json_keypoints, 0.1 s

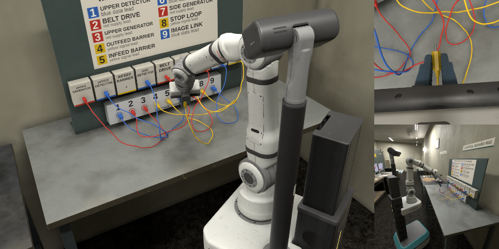R 482 -170 190, 32 -37 -87, -75 -66 0, 13. Base. Camera -336 871 936, 52 -66 -54, -81 -59 -6
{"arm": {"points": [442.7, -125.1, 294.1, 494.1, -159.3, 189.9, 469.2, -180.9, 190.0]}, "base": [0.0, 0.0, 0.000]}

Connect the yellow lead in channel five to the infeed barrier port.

{"arm": {"points": [493.2, -107.9, 305.9, 542.9, -142.1, 201.7, 529.0, -156.5, 201.7]}, "base": [-0.1, 0.0, 0.000]}
